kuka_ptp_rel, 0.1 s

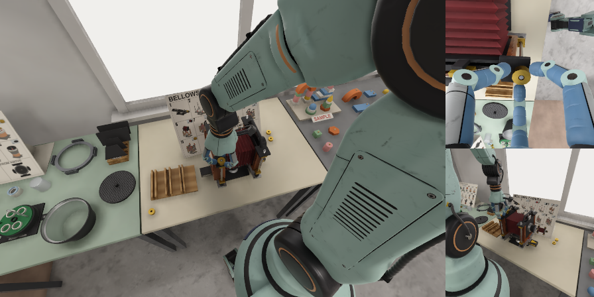R joints -7 0 135 -1 39 -132, 309 40 257, 1 0 -100, -77 64 0, 29, tips 0 -22 147, 20 11 146, -19 11 146. Torso joints 310. Base. Camera 33 177 771, 50 -26 -83, -46 -89 0

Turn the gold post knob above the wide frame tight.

PTP_REL {A1 0.00, A2 -0.04, A3 0.02, A4 0.04, A5 0.00, A6 -1.74}
GRIP(22.6)
SET_thumb({thumb_x 0.0, thumb_y 4.9, thumb_z 0.0})
SET_index({index_x -4.2, index_y -1.7, index_z 0.0})
SET_middle({middle_x 4.1, middle_y -2.2, middle_z 0.0})
